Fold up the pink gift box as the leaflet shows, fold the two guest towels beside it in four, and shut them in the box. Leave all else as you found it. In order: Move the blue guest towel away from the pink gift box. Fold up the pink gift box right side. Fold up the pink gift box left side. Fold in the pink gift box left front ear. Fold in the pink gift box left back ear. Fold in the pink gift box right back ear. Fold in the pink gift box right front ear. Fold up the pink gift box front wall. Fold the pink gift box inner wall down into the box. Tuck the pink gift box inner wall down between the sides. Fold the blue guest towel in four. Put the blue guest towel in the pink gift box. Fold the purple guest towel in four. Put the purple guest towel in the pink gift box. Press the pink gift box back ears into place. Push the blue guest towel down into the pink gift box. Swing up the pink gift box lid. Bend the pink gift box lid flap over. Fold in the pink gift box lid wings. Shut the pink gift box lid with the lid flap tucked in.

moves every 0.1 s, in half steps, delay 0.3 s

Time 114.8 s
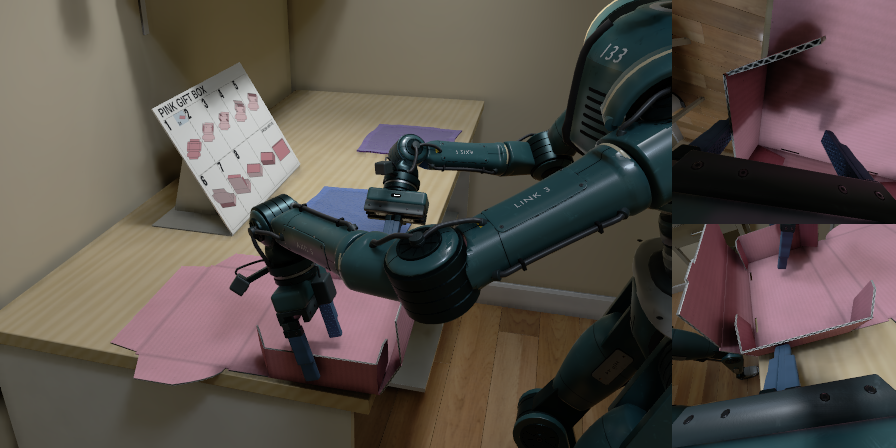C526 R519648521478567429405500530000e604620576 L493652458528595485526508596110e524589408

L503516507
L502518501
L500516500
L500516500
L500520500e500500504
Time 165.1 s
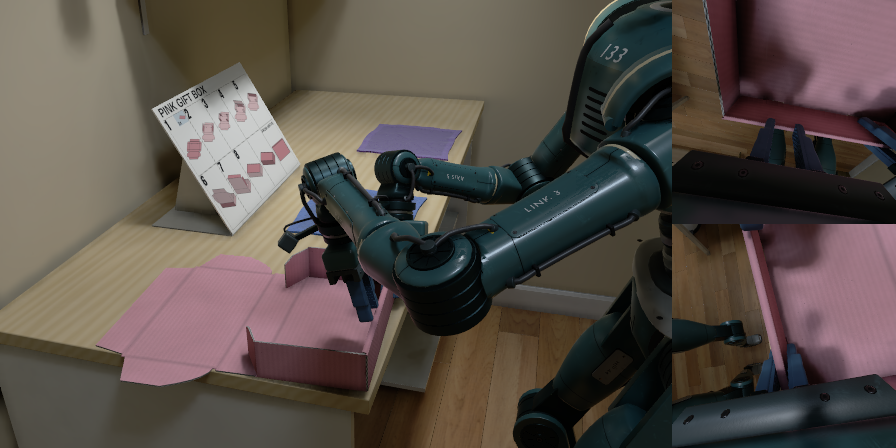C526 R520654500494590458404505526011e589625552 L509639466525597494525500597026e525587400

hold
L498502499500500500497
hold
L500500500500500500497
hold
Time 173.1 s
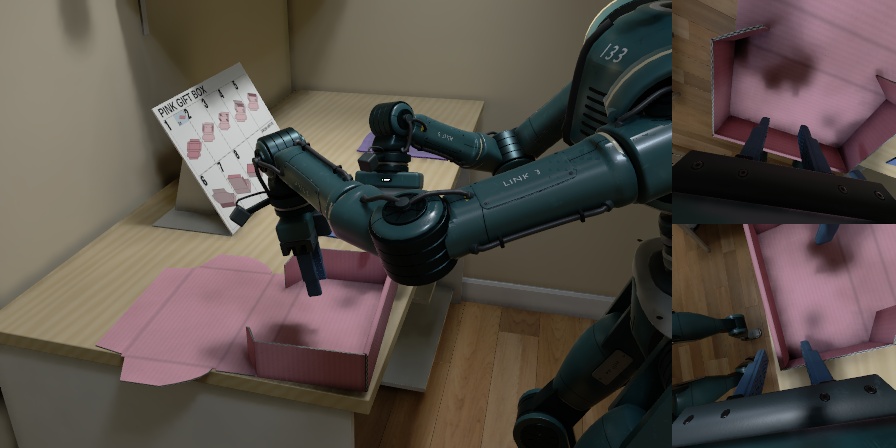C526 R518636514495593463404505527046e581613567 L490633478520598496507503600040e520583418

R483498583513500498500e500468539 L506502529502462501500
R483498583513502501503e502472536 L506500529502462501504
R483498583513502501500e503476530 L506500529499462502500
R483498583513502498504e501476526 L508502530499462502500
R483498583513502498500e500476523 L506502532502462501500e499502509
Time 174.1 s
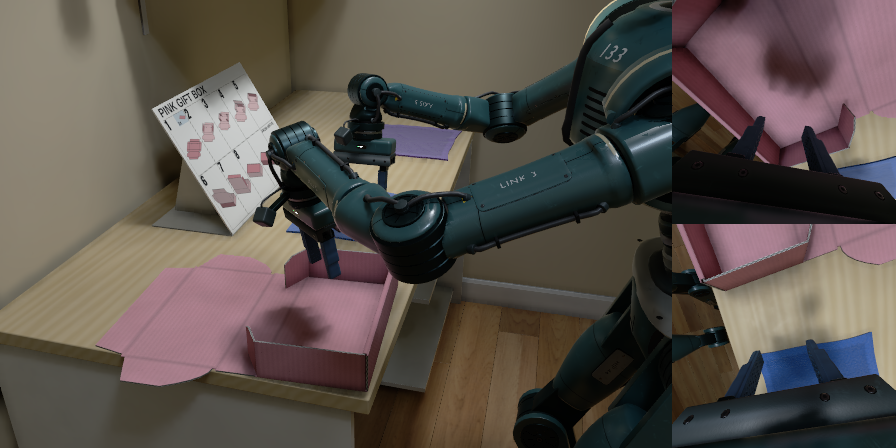C526 R510634555495598483404500529060e582601583 L493634494516598509442502582052e521586423

R500500500 L506500529502462501500
L506502529499462502500
L506502529499462502500
L506502529501462503504
L506502529501462503500
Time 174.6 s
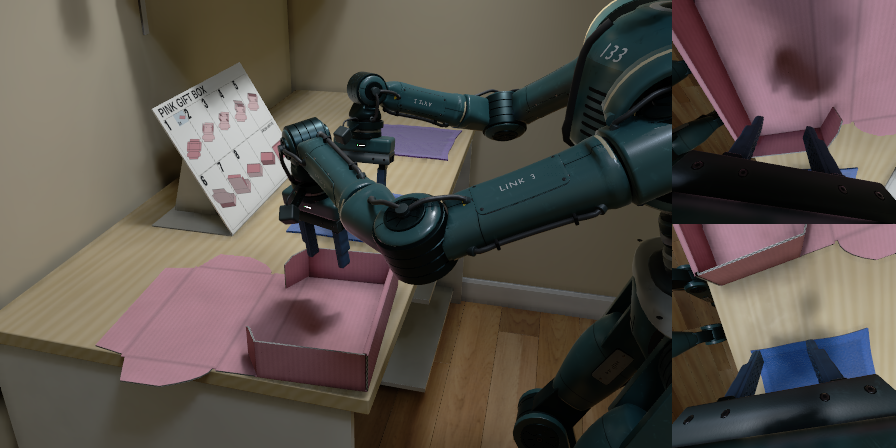C526 R510635555495599484404500529060e582601583 L494634502511598514418501557056e522588427

L506500529502464501500
L503500518500478500500
L501500505500492500500
hold
hold
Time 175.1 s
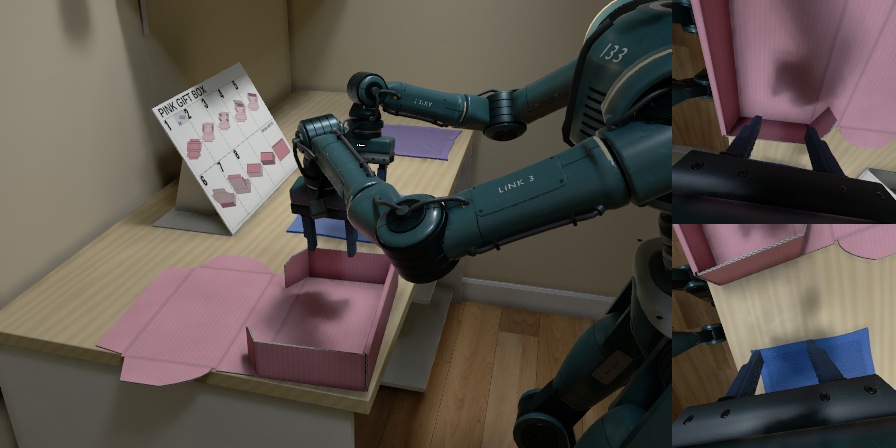C526 R510635556495599484404500529060e582601583 L495634509505598517405500530060e523590431

hold
hold
hold
R501498498
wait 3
B500499500
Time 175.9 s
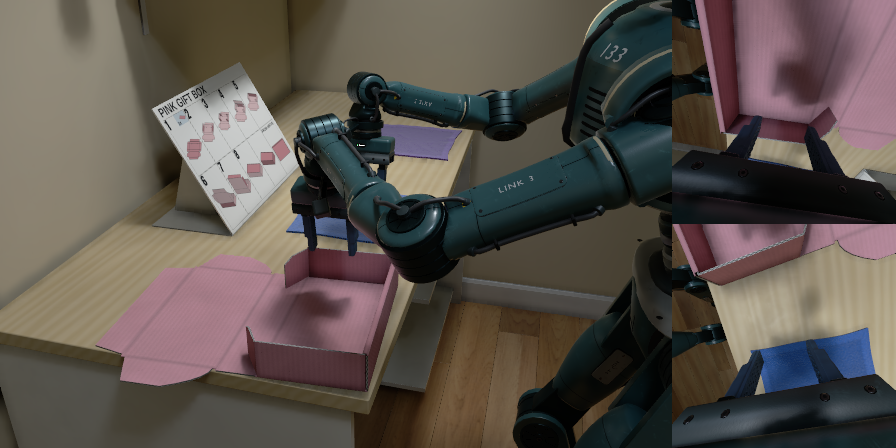C526 R510634555495599484404500529060e582601583 L495634508505598517404500529060e523590431

B501496500
B502491499
B502485499
B503479498
B504475498
B505472498
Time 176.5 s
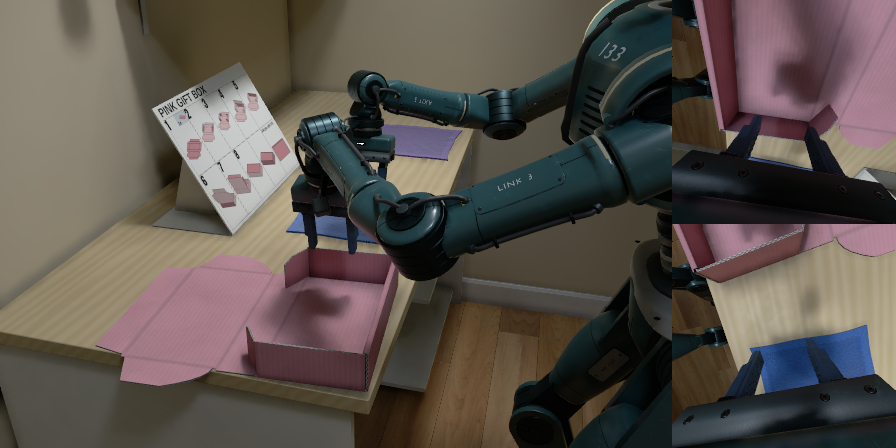C526 R510634559495599484404500529060e582601587 L495634512505598517404500530060e523590434

L500500500 B505469498
B505466498
B506463497
B506462497
B506461497
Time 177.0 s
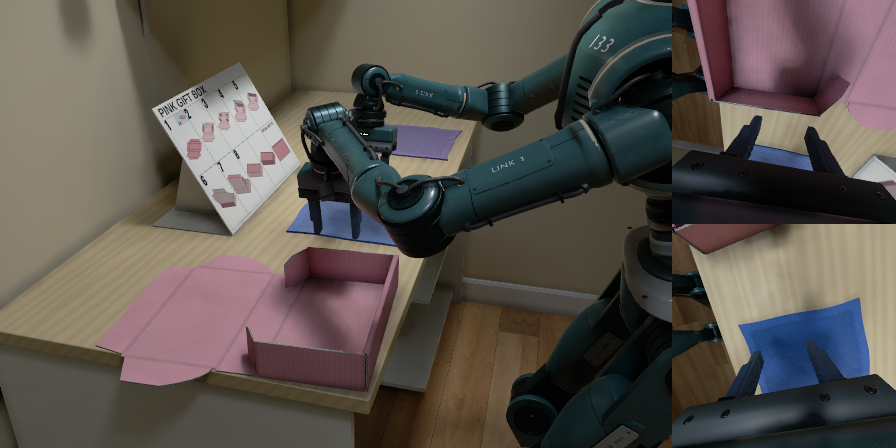C526 R513634575495599484405500530060e585601602 L498634528505598517405500530060e525590450

B506462497
B506463497
B506464498
B506466498
B505469498
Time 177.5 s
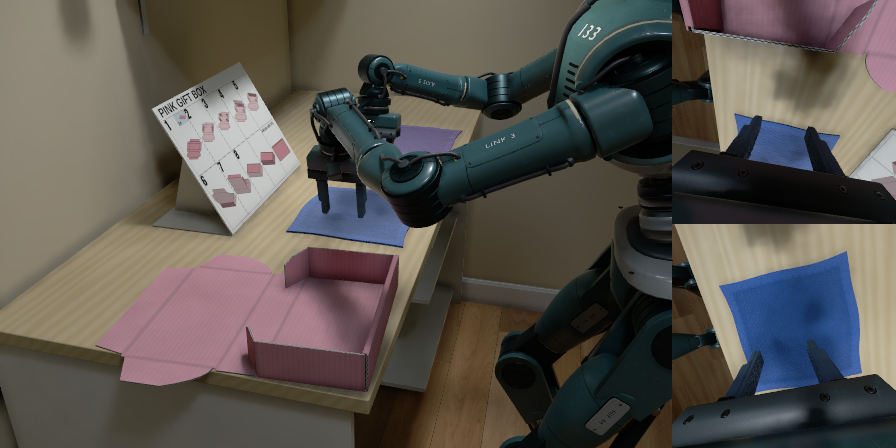C526 R516634596494599484405500531060e589601623 L501634550505598517405500531060e527590471

B504473498
B504477498
B503482498
B502486499
B501491500
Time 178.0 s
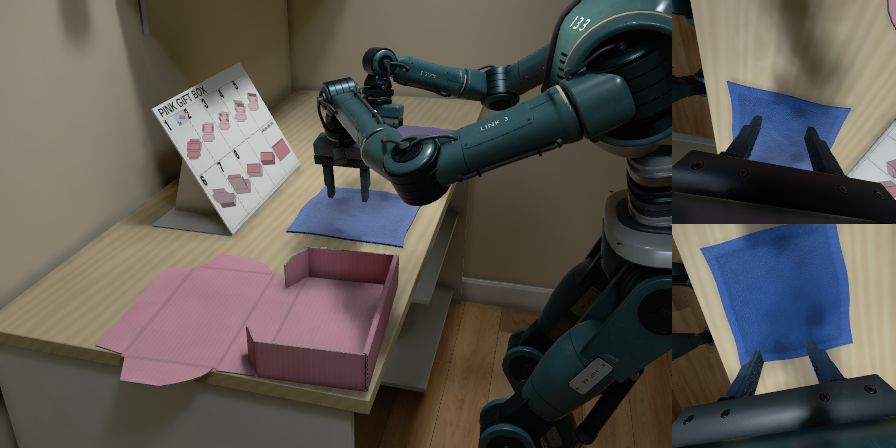C526 R519634613494598484405500532060e591601639 L503634566505598516405500532060e528590488

hold
hold
hold
R497526498 L497524498
R494552499 L495550497
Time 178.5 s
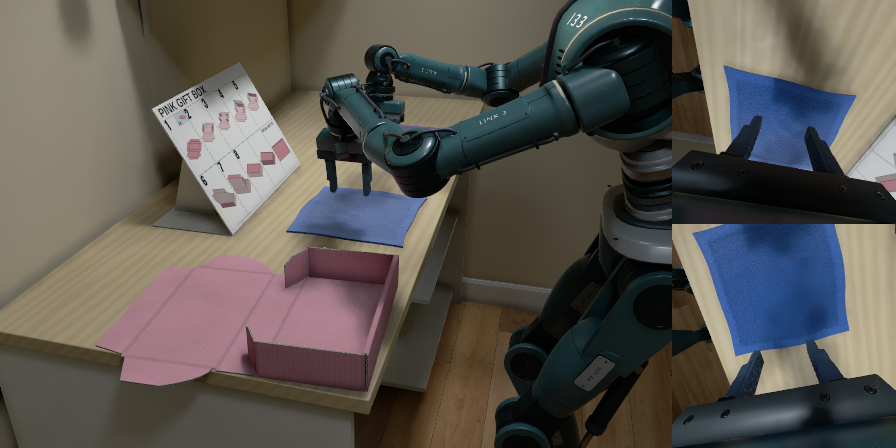C526 R519634617494599484405500532060e592601643 L504634570506598516405500532060e529590492

R493566496 L493564496
R493564496 L493562496
R493564496 L493560496
R494562499 L496558495
R497544498 L496542495500498500500
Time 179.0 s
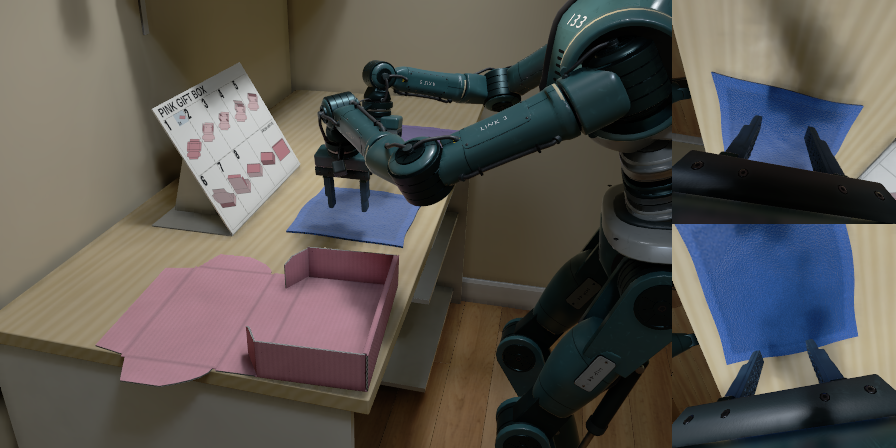C526 R518646616495599484405500532060e593604641 L502646570506598516405500532060e531594492

R498524499 L498524499
R500514500 L499514502
R500512500 L500512500
R500508500 L500508500
hold
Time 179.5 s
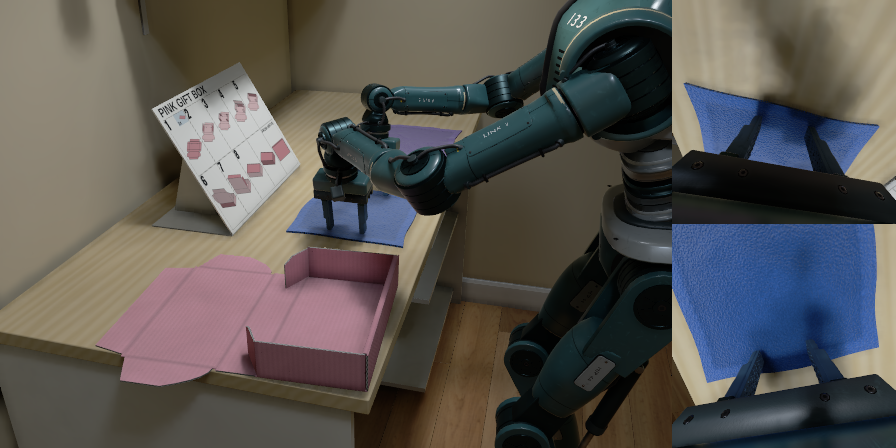C526 R517656616494599484405500532060e593606639 L501656569506598517405500531060e533598493

hold
R500504500500500500492 L500504500500500500497
L500504500500500500497
L501504498500500500497
hold
L500504500500500500497
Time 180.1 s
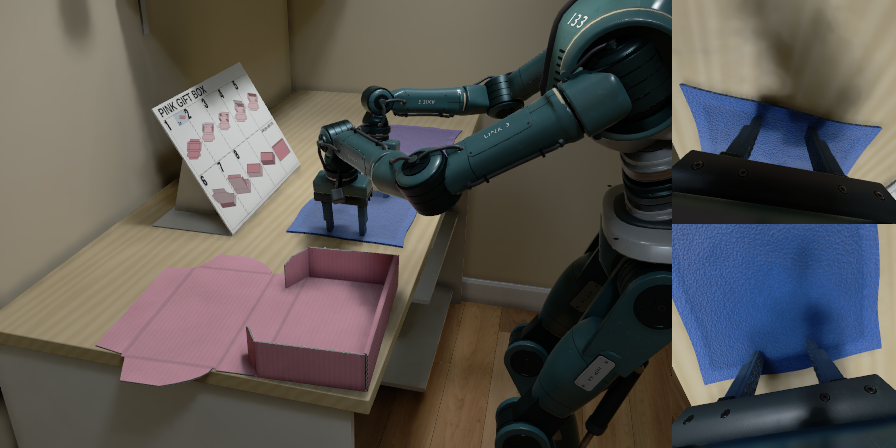C526 R517657616494598484405500532053e593606639 L501656569505598517405500531057e533598493

hold
hold
hold
R500504500501500498493 L500504500500500500497
L500504500500500500497
L501504498500500500497
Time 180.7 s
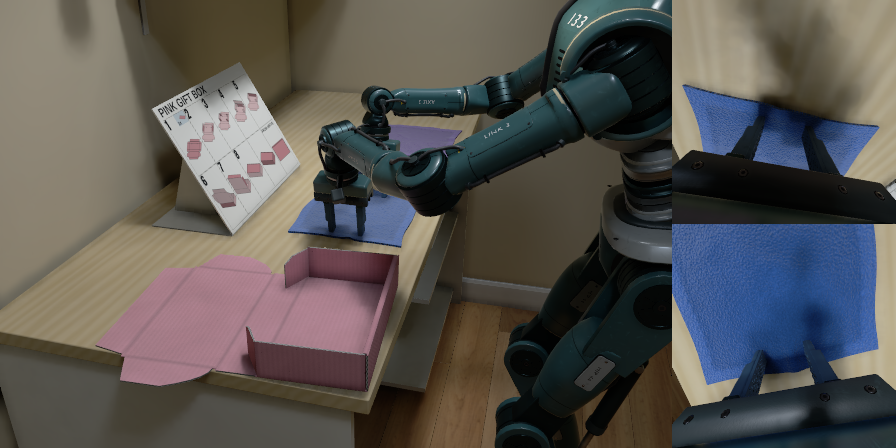C526 R517657616494598484405499532052e594606638 L501656569505598517405499532052e533598493

hold
hold
hold
R502504501500500500494 L500504500498500499497
L500504500498500499497
